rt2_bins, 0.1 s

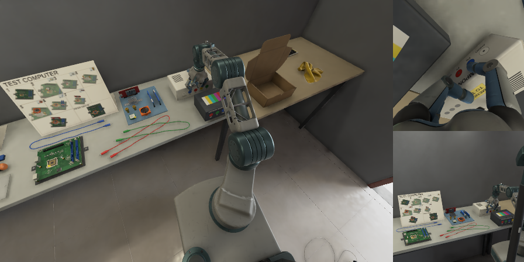R 767 -77 78, 22 4 -97, 96 16 23, 78, tips 0 28 121, 38 0 159, 0 125 136, -43 0 159. Base. Camera 2 142 732, 55 -16 -82, -28 -96 0

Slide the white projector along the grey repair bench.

0 133 129 128 129 125 128 130 128 128 128 129 128 128 128 128 128 128 128 128 128 128 128
